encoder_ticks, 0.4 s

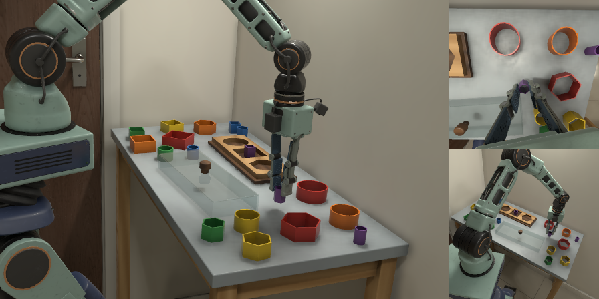R joints 17 44 -32 97 30 47 -58, 429 -337 66, 1 0 -100, -8 -100 0, 24. Torso joints 346. Base. Camera -462 -1088 522, 65 69 -31, 74 -67 6
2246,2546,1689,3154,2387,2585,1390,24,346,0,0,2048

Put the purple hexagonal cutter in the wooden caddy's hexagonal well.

2158,2528,1697,3132,2355,2617,1456,21,346,0,0,2048
